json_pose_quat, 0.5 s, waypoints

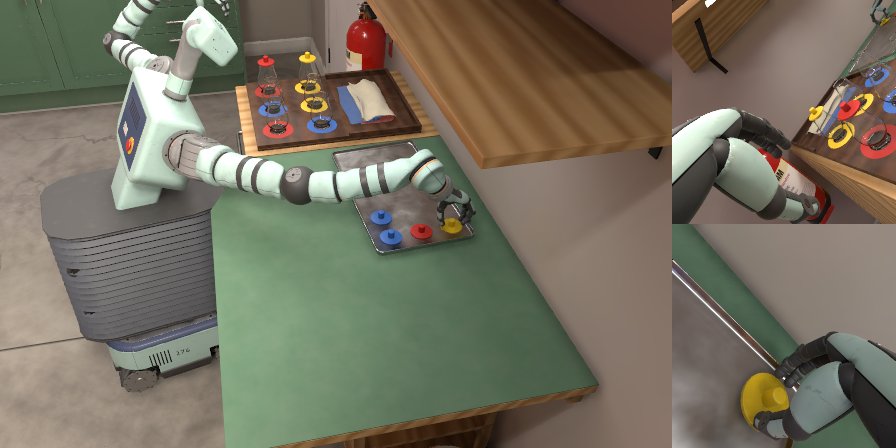R 688 -629 31, 0 0 -100, 98 -18 0, 37, tips 13 15 104, 18 64 106, 3 64 105. L 396 386 222, 34 -25 -91, -73 53 -42, 52, tips 13 -7 105, 18 -71 106, 4 -72 106. Base. Camera 3 -1502 943, 30 70 -65, 92 -40 0
{"right": {"position": [0.688, -0.629, 0.031], "rotation": [0.000, 0.767, 0.642, 0.002], "gripper": 0.037, "thumb": [0.013, 0.015, 0.104], "index": [0.018, 0.064, 0.106], "middle": [0.003, 0.064, 0.105]}, "left": {"position": [0.396, 0.386, 0.222], "rotation": [0.099, -0.442, 0.870, -0.193], "gripper": 0.052, "thumb": [0.013, -0.007, 0.105], "index": [0.018, -0.071, 0.106], "middle": [0.004, -0.072, 0.106]}, "base": [0.000, 0.000, 0.000]}

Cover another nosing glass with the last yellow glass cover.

{"right": {"gripper": 0.032, "thumb": [0.013, 0.020, 0.104], "index": [0.018, 0.060, 0.106], "middle": [0.003, 0.063, 0.105]}, "left": {"position": [0.396, 0.387, 0.222], "rotation": [0.098, -0.442, 0.870, -0.193], "index": [0.018, -0.072, 0.106]}}
